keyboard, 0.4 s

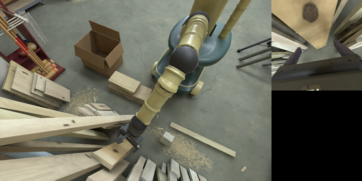R -49 803 131, -30 93 -22, -74 -8 67, 110. Camera 1112, 0 87 50, 100 0 0

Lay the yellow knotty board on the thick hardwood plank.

> a22 f28 s4 k1 q2 l1
